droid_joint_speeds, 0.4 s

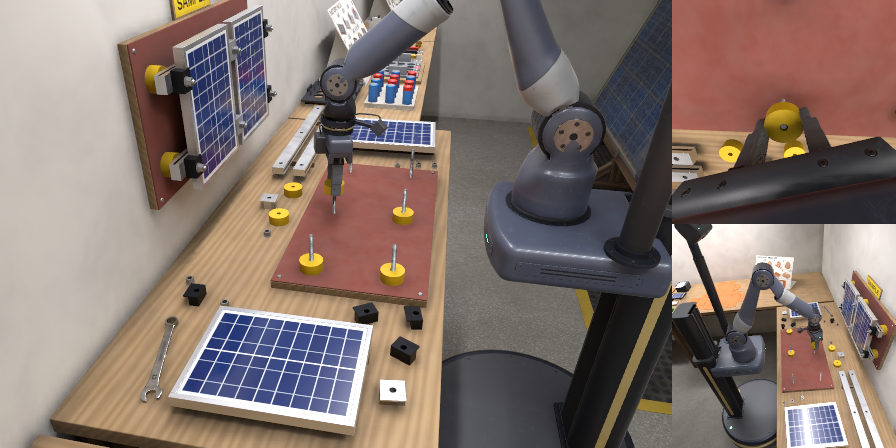R joints -2 37 95 1 45 -19, 498 20 87, 5 2 -100, -34 94 0, 40. Torso joints 533. Base. Camera 300 1013 604, 16 -84 -52, -98 -19 1

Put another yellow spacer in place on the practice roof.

[0.00, 0.25, 0.04, 0.01, -0.29, -0.01, 0.68, 0.000, 0.000, 0.000, 0.000]
